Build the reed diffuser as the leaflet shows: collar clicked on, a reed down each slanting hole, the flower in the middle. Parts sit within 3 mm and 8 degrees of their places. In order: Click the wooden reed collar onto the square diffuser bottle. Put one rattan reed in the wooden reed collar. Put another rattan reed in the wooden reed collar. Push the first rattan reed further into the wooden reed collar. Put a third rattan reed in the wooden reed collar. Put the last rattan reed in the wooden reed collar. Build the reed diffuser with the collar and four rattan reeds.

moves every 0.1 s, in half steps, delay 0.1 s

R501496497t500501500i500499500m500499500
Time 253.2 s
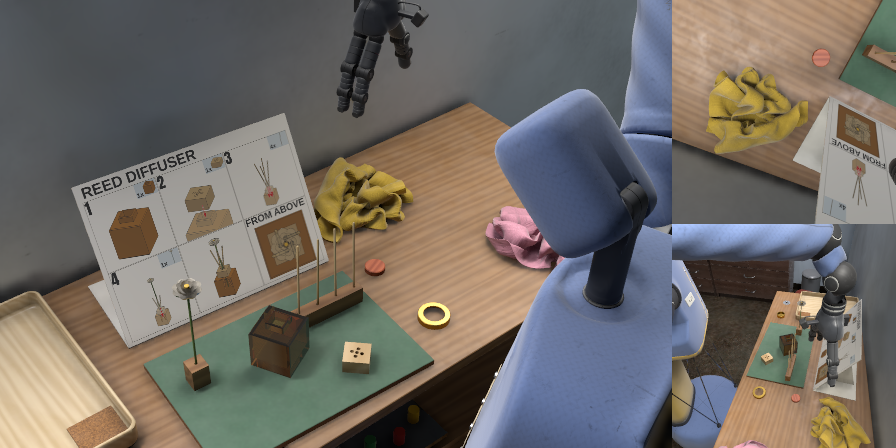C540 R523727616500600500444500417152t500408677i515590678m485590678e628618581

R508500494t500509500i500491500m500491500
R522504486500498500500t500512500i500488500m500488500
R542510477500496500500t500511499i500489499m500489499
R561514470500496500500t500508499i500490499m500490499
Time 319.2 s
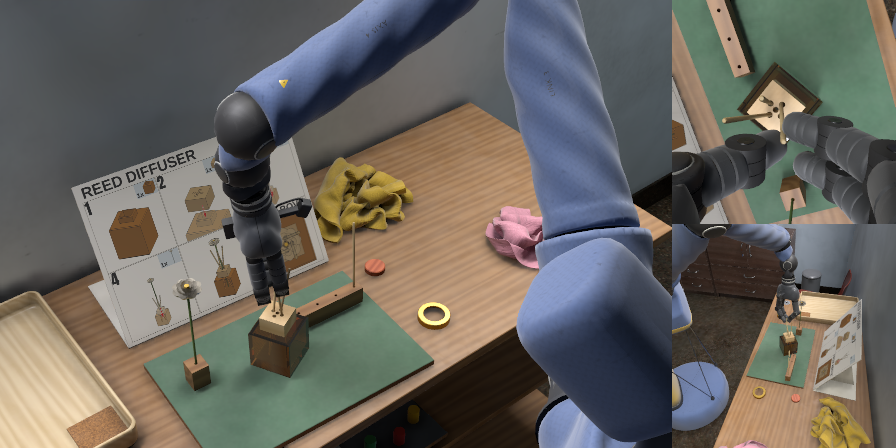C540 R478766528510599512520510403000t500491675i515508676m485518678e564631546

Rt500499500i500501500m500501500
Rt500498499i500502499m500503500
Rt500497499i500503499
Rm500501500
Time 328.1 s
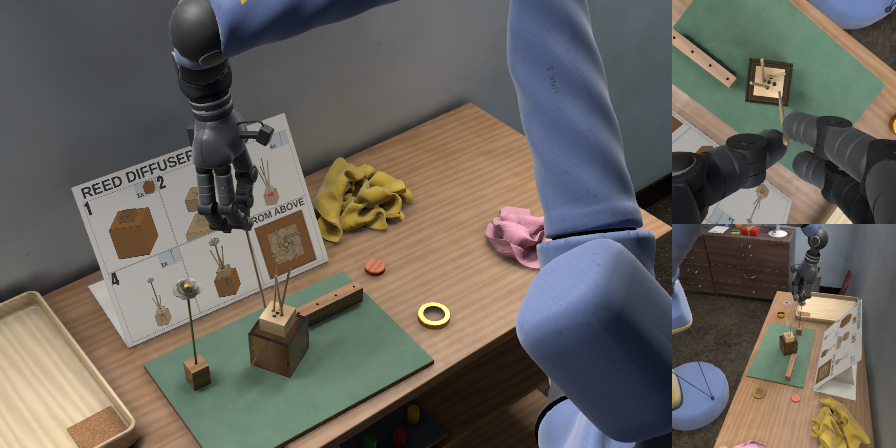C540 R468739535515598487464493407000t500491676i515508677m485517678e564622538

R521518502
R512520497
R506522495
R504526494
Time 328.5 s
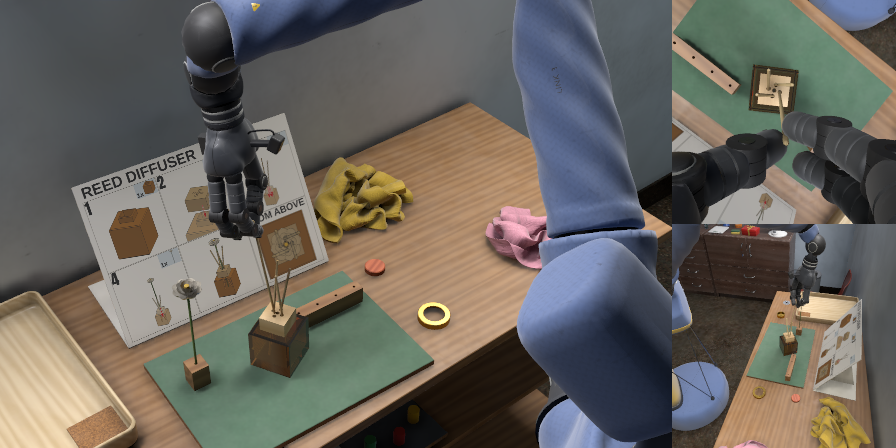C540 R471744536515598487464493407000t500491676i515508677m485517678e566624541

R506540495
R510556493
R512564492
R512564492502502499500
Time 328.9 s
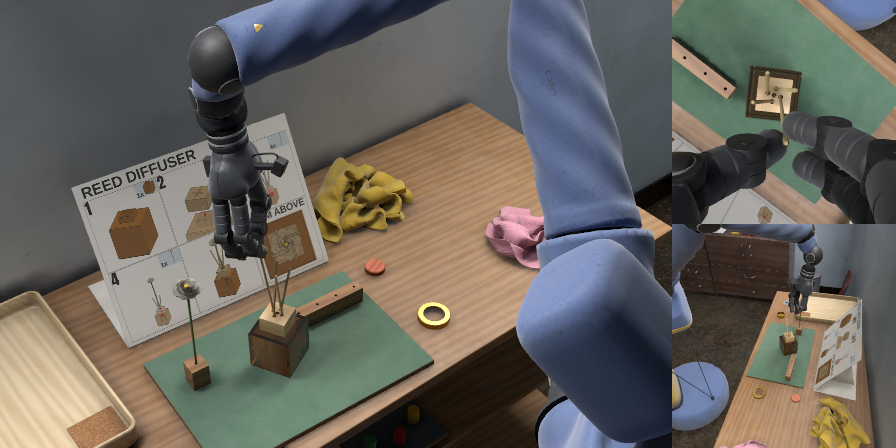C540 R472754535516598487464494407000t500491676i515508677m485517678e565628544

R509554491
R507538492
R505518496
hold
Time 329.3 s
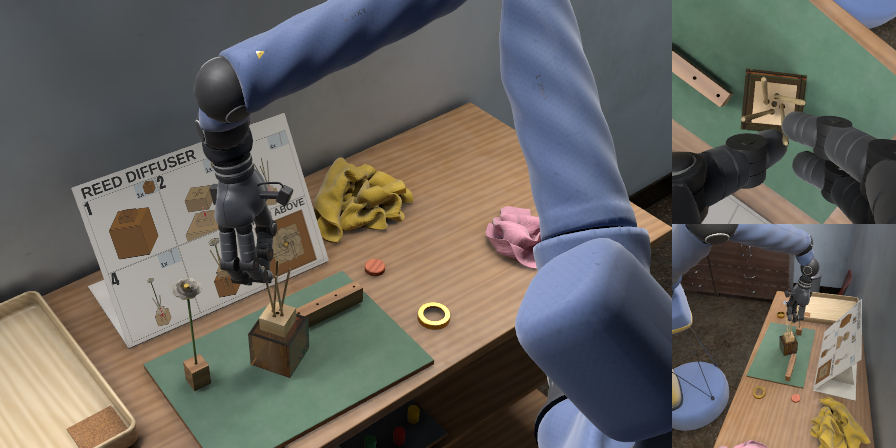C540 R474765534516598488464494407000t500491676i515508677m485517678e563634548

R501496497
hold
Rt500499500i500501500
Rt500499500i500501500
Rm500501500
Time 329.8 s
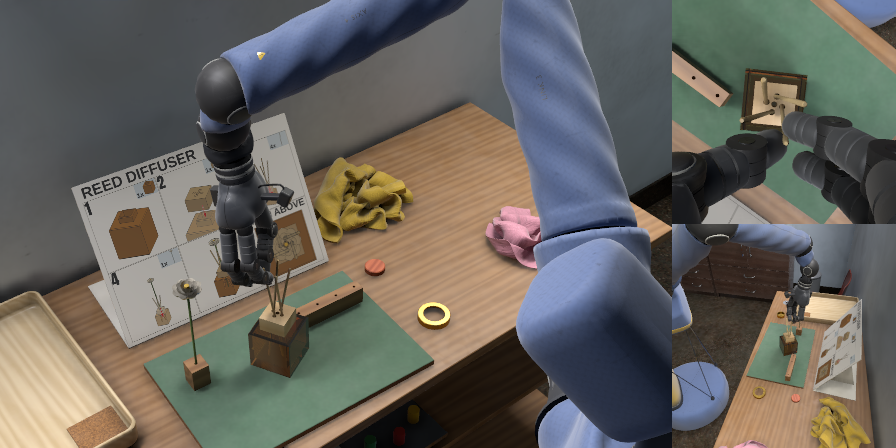C540 R474765534516598488464494407001t500490676i515509677m485517678e563634548

Rt500498500i500501500m500503500
Rt500497500i500503500m500504500
Rt500496500i500504500
Rt500495500i500505500m500501500
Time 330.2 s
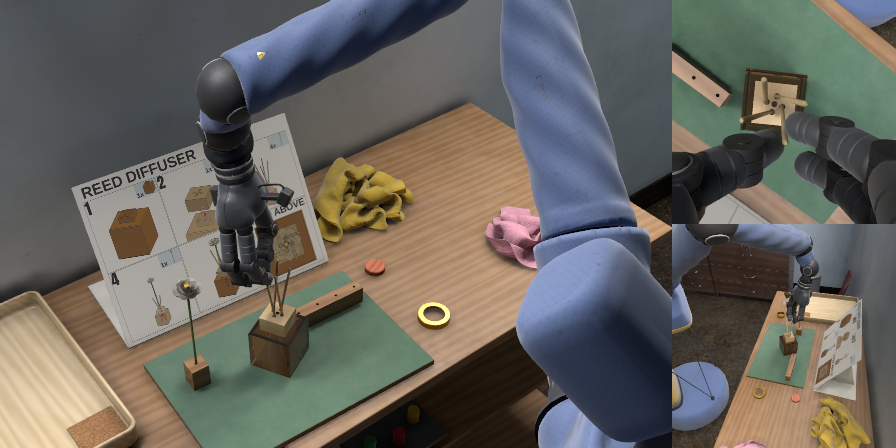C540 R474765534516598488464494407005t500488676i515510677m485520678e563634548

Rt500495500i500505500m500498500
Ri500504501m500496501
R501494497t500498501i500503501
R501484497t500499501m500498500
